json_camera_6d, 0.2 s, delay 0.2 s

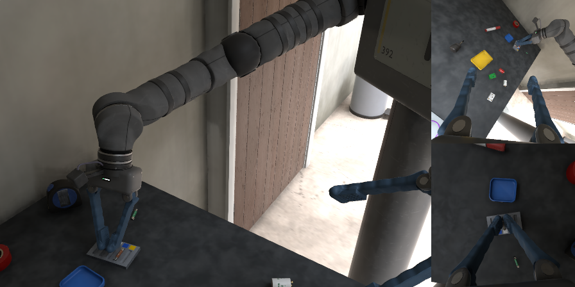R -210 197 818, -12 97 22, -94 -19 30, 4. L 165 123 511, -68 42 60, 3 -81 59, 124. Camera 647, 0 -84 -54
{"right": {"position": [-0.210, 0.197, 0.818], "rotation": [-0.329, 0.174, -0.928, -0.936, -0.187, 0.297], "gripper": 0.004}, "left": {"position": [0.165, 0.123, 0.511], "rotation": [-0.731, -0.422, -0.537, 0.030, -0.806, 0.592], "gripper": 0.124}}

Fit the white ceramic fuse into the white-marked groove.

{"right": {"position": [-0.210, 0.200, 0.820], "rotation": [-0.328, 0.174, -0.929, -0.937, -0.189, 0.295], "gripper": 0.004}, "left": {"position": [0.165, 0.123, 0.511], "rotation": [-0.730, -0.422, -0.538, 0.030, -0.806, 0.592], "gripper": 0.124}}
